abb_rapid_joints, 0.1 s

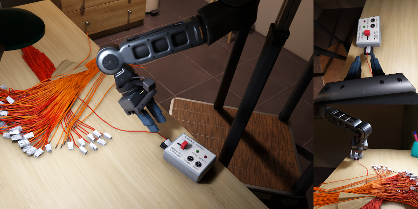R joints -103 80 107 79 -58 -105 44, 412 592 62, -64 17 -75, 35 93 -9, 30. Torso joints 303. Camera 388 1179 697, 4 -72 -69, -98 -15 10
MoveAbsJ [-102.9,79.6,107.0,78.6,-58.5,-105.4,43.5], vmax, fine, tool0;
g_MoveTo 29.8;
Set_torso [303.2];

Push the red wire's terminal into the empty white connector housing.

MoveAbsJ [-102.3,82.8,109.0,80.0,-62.4,-104.7,42.0], vmax, fine, tool0;
Set_torso [301.8];
